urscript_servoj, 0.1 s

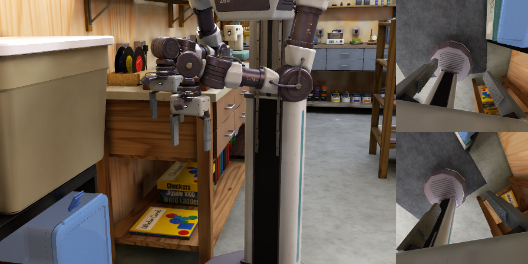R joints -38 10 -3 142 26 -104 -16, 170 -257 867, 0 0 -100, 0 -100 0, 104. L joints 2 -5 -46 103 -7 -108 53, 302 -60 832, 0 0 -100, 0 -100 0, 104. Torso joints 841. Camera 1311 697 1168, -79 -57 -23, -58 81 -2
servoj([-0.6656, 0.1753, -0.0487, 2.4744, 0.4455, -1.8216, -0.2864]) # right
rq_move(0) # right
servoj([0.0341, -0.0883, -0.8009, 1.7902, -0.1225, -1.8806, 0.9203]) # left
rq_move(0) # left
set_torso([0.841])

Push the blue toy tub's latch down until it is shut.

servoj([-0.6647, 0.1810, -0.0438, 2.4948, 0.4378, -1.8442, -0.2768]) # right
servoj([0.0363, -0.0940, -0.7992, 1.8016, -0.1230, -1.8981, 0.9189]) # left
set_torso([0.818])
